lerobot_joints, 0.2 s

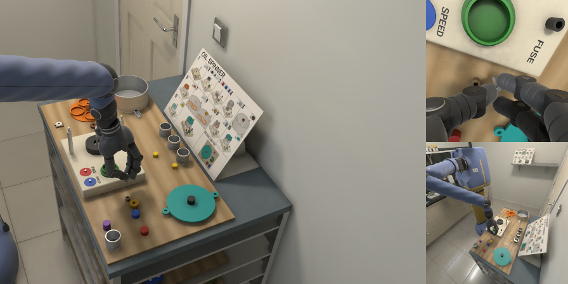R joints 95 43 -122 103 -55 -16 108, 794 -295 96, 24 -3 -97, 75 64 17, 0, tips 0 -10 176, 15 9 179, -15 6 177. Torso joints 895. Base. Camera 807 -1327 1141, 17 74 -65, 98 -14 11
{"j1.pos": 94.9, "j2.pos": 42.8, "j3.pos": -122.2, "j4.pos": 102.6, "j5.pos": -55.2, "j6.pos": -15.5, "j7.pos": 107.9, "grip.pos": 0, "thumb_x.pos": 0.0, "thumb_y.pos": -10.3, "thumb_z.pos": 176.4, "index_x.pos": 15.2, "index_y.pos": 8.7, "index_z.pos": 178.6, "middle_x.pos": -15.2, "middle_y.pos": 6.3, "middle_z.pos": 177.0, "t1.pos": 894.9, "forward.pos": 0.0, "left.pos": 0.0, "turn_left.pos": 0.0}

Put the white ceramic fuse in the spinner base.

{"j1.pos": 95.2, "j2.pos": 39.7, "j3.pos": -120.9, "j4.pos": 103.8, "j5.pos": -55.4, "j6.pos": -15.5, "j7.pos": 111.7, "grip.pos": 0, "thumb_x.pos": 0.0, "thumb_y.pos": -6.9, "thumb_z.pos": 175.1, "index_x.pos": 15.2, "index_y.pos": 2.9, "index_z.pos": 176.5, "middle_x.pos": -15.2, "middle_y.pos": 6.3, "middle_z.pos": 177.1, "t1.pos": 896.2, "forward.pos": -0.1, "left.pos": 0.2, "turn_left.pos": 0.0}
